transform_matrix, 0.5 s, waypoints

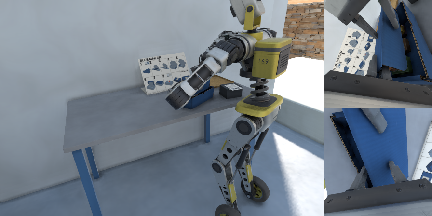R 377 3 122, 37 0 -93, 93 1 37, 57. L 396 94 121, 56 -78 -27, -35 7 -93, 8. Base. Camera -431 1036 575, 69 -59 -42, -68 -73 -8
right matrix: -0.010 0.931 0.365 0.377 1.000 0.010 0.002 0.003 -0.002 0.365 -0.931 0.122; gripper: 0.057
left matrix: -0.750 -0.350 0.561 0.396 -0.617 0.066 -0.784 0.094 0.238 -0.935 -0.265 0.121; gripper: 0.008
base: 0.000 0.000 0.000

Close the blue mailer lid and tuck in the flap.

right matrix: -0.007 0.933 0.359 0.377 1.000 0.007 0.003 0.003 0.001 0.359 -0.933 0.121; gripper: 0.058
left matrix: -0.753 -0.347 0.559 0.395 -0.615 0.068 -0.786 0.093 0.234 -0.936 -0.265 0.121
